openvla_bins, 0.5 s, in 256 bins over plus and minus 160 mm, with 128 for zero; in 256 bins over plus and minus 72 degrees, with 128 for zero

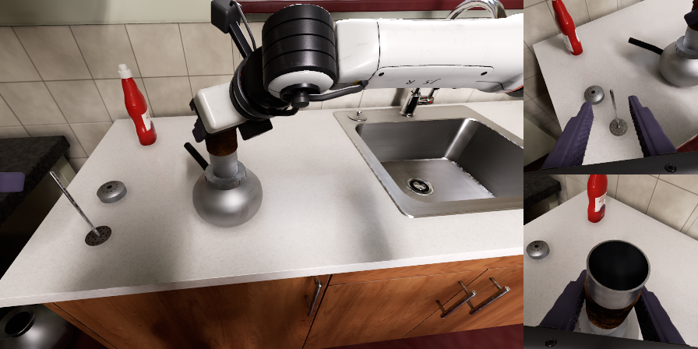R -84 -83 441, -45 8 89, 81 -38 44, 56. L -350 4 316, 22 0 97, 96 19 -22, 50. Base. Camera 418, 0 -75 -66

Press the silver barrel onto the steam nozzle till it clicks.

128 129 129 128 128 128 174 128 128 128 128 128 128 99 128 128 128
